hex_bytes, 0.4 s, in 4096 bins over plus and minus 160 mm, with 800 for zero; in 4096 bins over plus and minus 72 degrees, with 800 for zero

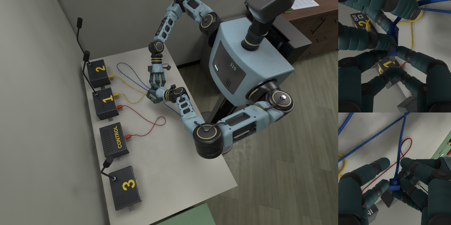R -41 801 588, 4 66 -75, 52 -65 -55, 13, tips 19 -14 131, 19 15 131, -19 16 131, -19 -16 131. L -78 797 541, -71 56 43, 38 82 -43, 6, tips 18 8 128, 19 -14 130, -19 -3 130, -19 5 130. Base. Camera 903, 3 88 47, 100 -3 0

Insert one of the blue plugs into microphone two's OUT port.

802803804800800800FFF80084E8008007B98018008138018007EA802800800800800800800FFF800800800800800800800800800800800800800800800
